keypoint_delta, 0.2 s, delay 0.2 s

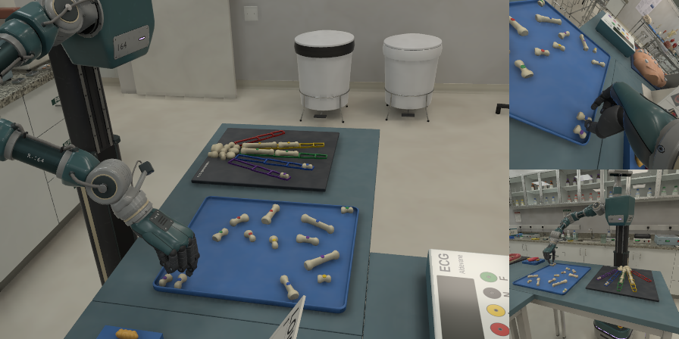R -188 642 817, 0 100 1, 96 1 -29, 13, tips 15 27 125, 15 67 126, 6 43 74, -10 40 66, -21 39 59. Base. Camera 687, -3 47 88, 100 6 0

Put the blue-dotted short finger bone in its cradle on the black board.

R500507500503500496495500499t500499500i500500500m500500500r500500500l500501499 B500500500
